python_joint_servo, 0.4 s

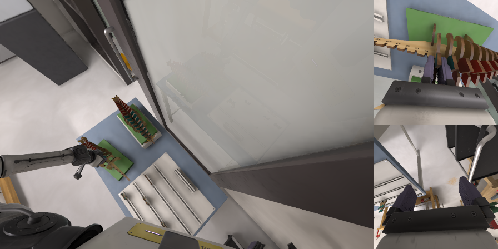R joints -66 21 19 133 -149 87 -139, -23 -370 244, -30 7 -95, -62 -77 14, 94. L joints 11 83 -77 103 52 -31 20, 193 521 178, 0 0 -100, 37 93 0, 13. Torso joints 743. Camera 215 13 980, 36 9 -93, 24 -97 0
right.servo_j([-1.159, 0.359, 0.323, 2.319, -2.592, 1.522, -2.433])
right.gripper.move(0.094)
left.servo_j([0.193, 1.444, -1.345, 1.793, 0.899, -0.540, 0.342])
left.gripper.move(0.013)
torso.move(0.743)

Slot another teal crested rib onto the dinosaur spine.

right.servo_j([-1.159, 0.360, 0.325, 2.319, -2.591, 1.522, -2.434])
left.servo_j([0.206, 1.547, -1.323, 1.951, 0.892, -0.607, 0.332])
